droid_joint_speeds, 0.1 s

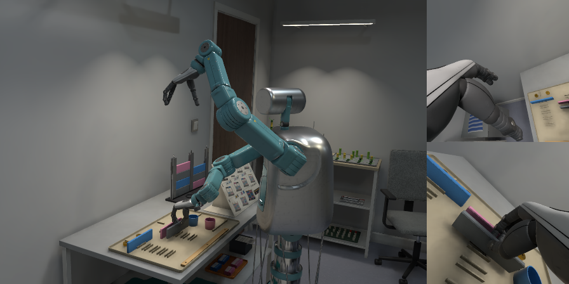R joints 66 -3 -94 78 15 -98 108, 506 31 60, 19 -8 -98, 90 -39 21, 4, tips 16 38 123, 21 58 124, 4 57 122. L joints 131 26 -63 70 79 -115 42, 478 184 624, 0 0 -100, -100 0 0, 96, tips 15 12 123, 21 -106 124, 4 -106 125. Torso joints 348. Base. Camera 264 1648 750, 6 -98 -18, -100 -7 4

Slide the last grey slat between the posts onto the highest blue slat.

[0.25, 0.14, 0.26, 0.38, 0.16, -0.34, -0.26, 1.00, 0.000, 0.000, 0.000, 0.000, 0.000, 0.000, 0.000, 0.000, 0.000, 0.00, 0.00, 0.00, 0.00, 0.00, 0.00, 0.00, 0.00, 0.000, 0.000, 0.000, 0.000, 0.000, 0.000, 0.000, 0.000, 0.000, 0.000, 0.000, 0.000, 0.00]
